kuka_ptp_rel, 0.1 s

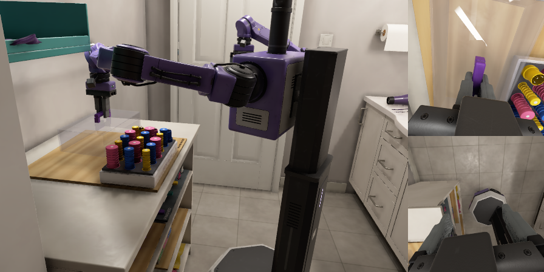R joints 157 89 53 124 46 151 -148, 354 -371 1062, 0 0 -100, -83 -55 0, 94. L joints 107 46 71 78 -44 -104 -7, 590 293 940, 0 0 -100, -94 -35 0, 16. Torso joints 692. Camera -314 1008 1266, 50 -79 -34, -84 -55 4

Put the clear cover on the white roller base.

R: PTP_REL {A1 0.03, A2 -0.22, A3 0.04, A4 -0.15, A5 0.16, A6 -0.01, A7 0.03}
L: PTP_REL {A1 1.86, A2 0.08, A3 0.64, A4 0.30, A5 2.68, A6 -3.22, A7 1.71}
L: GRIP(5.8)
SET_torso({t1 -1.0})
